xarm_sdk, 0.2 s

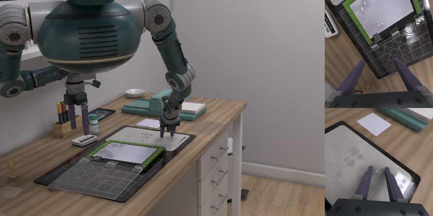R 390 -355 772, 65 -11 -75, -16 -99 0, 33. L 240 25 905, 0 -1 -100, -93 -37 0, 80. Camera -1189 189 1410, 91 -30 -30, -33 -94 -3
right.set_servo_cartesian([390.0, -355.4, 771.6, 179.8, -41.2, -9.1])
right.set_gripper_position(348)
left.set_servo_cartesian([240.2, 24.6, 905.2, 179.9, -0.4, -68.4])
left.set_gripper_position(850)

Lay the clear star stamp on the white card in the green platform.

right.set_servo_cartesian([390.1, -355.3, 770.7, 179.8, -41.2, -9.1])
right.set_gripper_position(316)
left.set_servo_cartesian([240.0, 24.6, 904.9, 179.9, -0.4, -68.5])
